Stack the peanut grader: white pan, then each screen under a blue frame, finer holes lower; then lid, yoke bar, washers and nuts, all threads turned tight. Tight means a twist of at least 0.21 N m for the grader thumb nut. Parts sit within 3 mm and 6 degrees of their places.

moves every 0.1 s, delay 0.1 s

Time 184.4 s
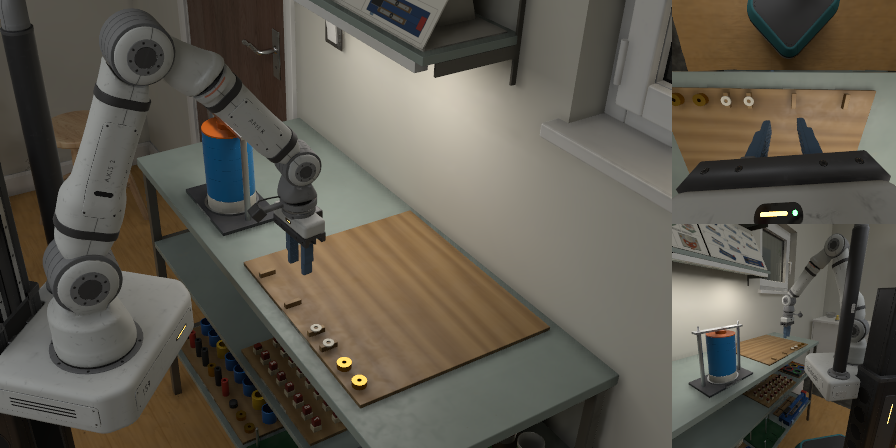C533 R482746588499600501444499583036e424620560

R515529459
R513527467
R509519480
R504510491
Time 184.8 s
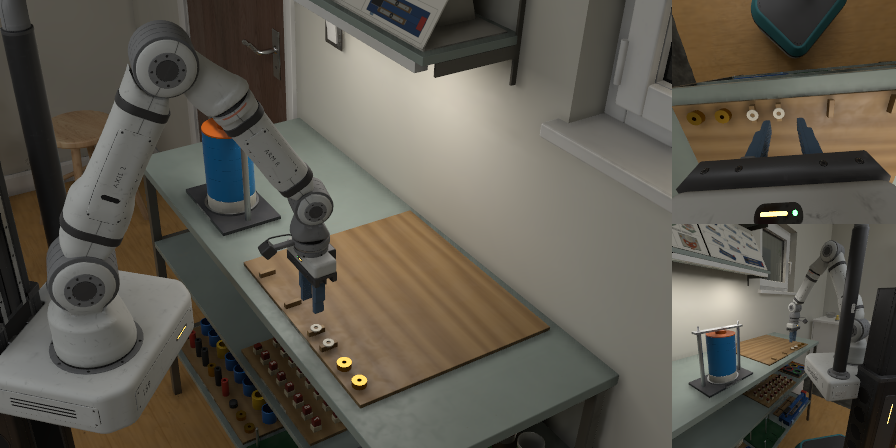C533 R488758571500600500449500586036e436625557

hold
R499500500500500500500
hold
hold
R500511503
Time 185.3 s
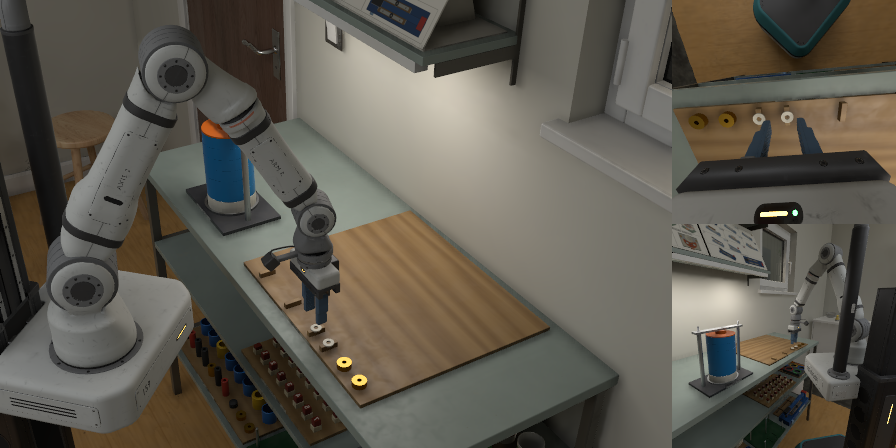C533 R489760570500600500449500586036e436625557

R499522506
R499527505
R500521502
R499511500
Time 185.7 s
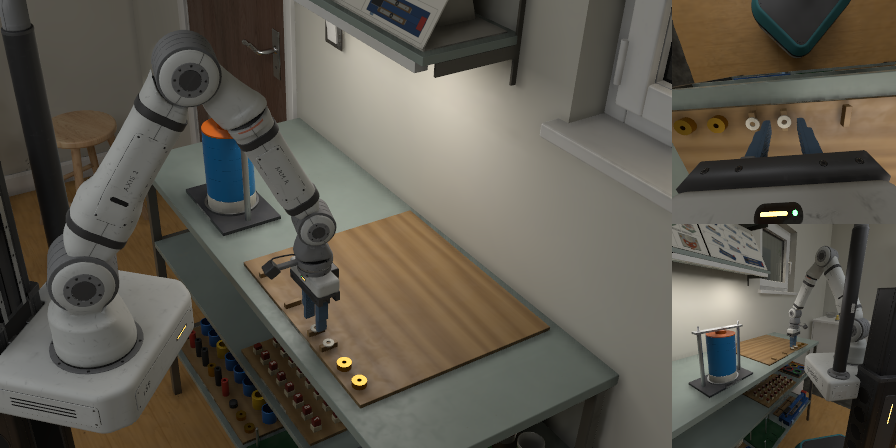C533 R489767572500600500449500586036e442628559

hold
hold
R500500500500500500464
hold
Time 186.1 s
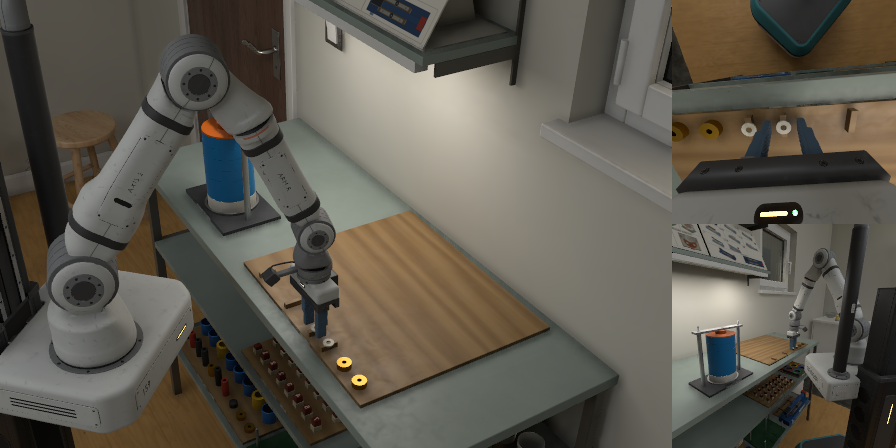C533 R488770572500600500449500586036e444630560

hold
hold
hold
hold
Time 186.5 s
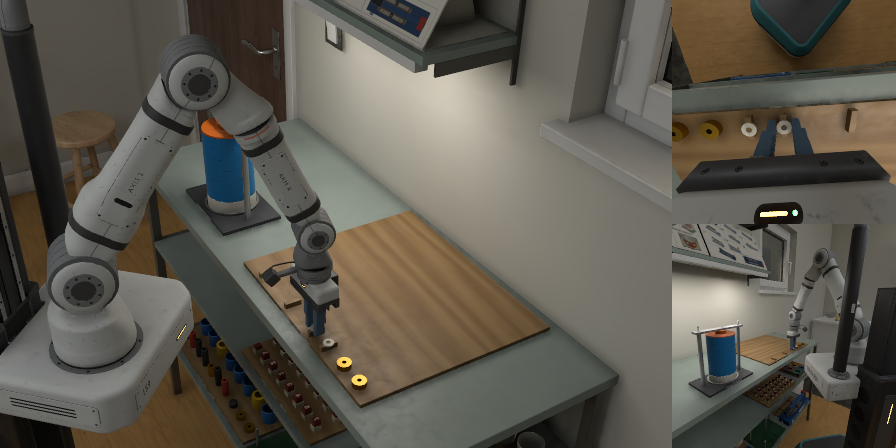C533 R488770572500600500449500586021e444630560

R500498500
R500492500
R500485500
R500481500
